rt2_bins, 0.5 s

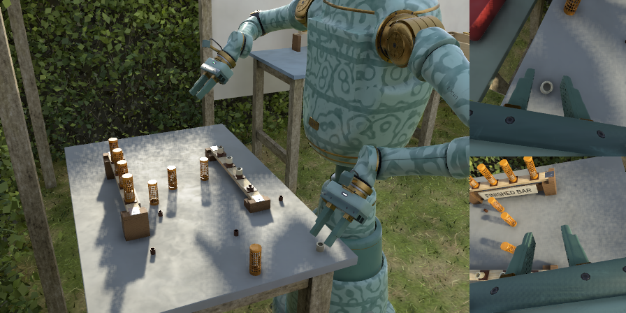R 429 -259 222, 74 18 -65, 22 -97 -2, 38. L 283 332 43, 67 17 -72, 26 -96 1, 37. Base. Camera 740 1080 661, -28 -86 -44, -95 31 0

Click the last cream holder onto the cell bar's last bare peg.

0 128 128 128 128 128 128 166 128 125 114 128 128 128 168 128 128 128
